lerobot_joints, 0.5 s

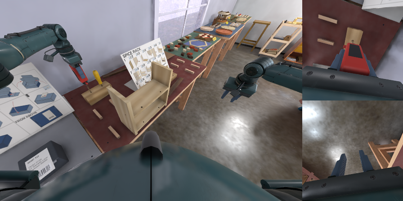R joints 83 71 -91 98 76 -78 63, 480 -419 928, 17 -12 -98, 56 83 0, 36. L joints 96 37 -102 40 99 -89 -37, 607 409 991, -1 0 -100, 63 78 -1, 42. Torso joints 406. Base. Head 0 49. Camera 108 0 1331, 66 0 -75, 0 -100 0
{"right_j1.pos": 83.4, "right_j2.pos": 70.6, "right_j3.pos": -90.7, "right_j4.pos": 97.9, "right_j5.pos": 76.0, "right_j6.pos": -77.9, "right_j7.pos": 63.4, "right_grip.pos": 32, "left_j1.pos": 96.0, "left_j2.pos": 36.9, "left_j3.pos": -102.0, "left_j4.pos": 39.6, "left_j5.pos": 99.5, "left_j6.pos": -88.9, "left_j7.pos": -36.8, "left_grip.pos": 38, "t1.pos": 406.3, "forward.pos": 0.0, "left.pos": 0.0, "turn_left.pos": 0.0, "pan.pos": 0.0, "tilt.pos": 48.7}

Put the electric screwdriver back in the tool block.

{"right_j1.pos": 83.4, "right_j2.pos": 70.6, "right_j3.pos": -90.7, "right_j4.pos": 98.0, "right_j5.pos": 76.0, "right_j6.pos": -77.9, "right_j7.pos": 63.4, "right_grip.pos": 32, "left_j1.pos": 92.0, "left_j2.pos": 37.1, "left_j3.pos": -101.2, "left_j4.pos": 39.8, "left_j5.pos": 98.6, "left_j6.pos": -85.5, "left_j7.pos": -36.6, "left_grip.pos": 29, "t1.pos": 406.4, "forward.pos": 0.0, "left.pos": 0.0, "turn_left.pos": 0.0, "pan.pos": -0.1, "tilt.pos": 48.6}
